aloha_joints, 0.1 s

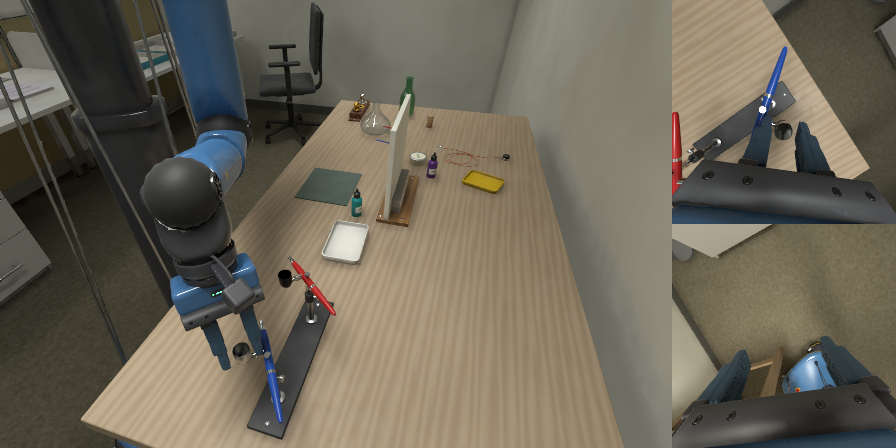R joints 21 22 91 3 -106 -158, 552 -382 981, 12 1 -99, -66 -74 -8, 94. L joints -6 -8 118 -6 -96 -162, 433 204 931, 25 8 -96, 24 -97 -2, 33. Torso joints 774. Base. Camera 724 269 1353, -76 18 -62, 24 97 -2
[-0.099, -0.139, 2.053, -0.104, -1.667, -2.826, 0.35, 0.359, 0.377, 1.590, 0.049, -1.855, -2.750, 1.00, 0.774, 0.000, 0.000, 0.000]

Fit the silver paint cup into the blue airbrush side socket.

[-0.100, -0.139, 2.069, -0.104, -1.681, -2.826, 0.35, 0.359, 0.377, 1.590, 0.049, -1.855, -2.750, 1.00, 0.774, 0.000, 0.000, 0.000]
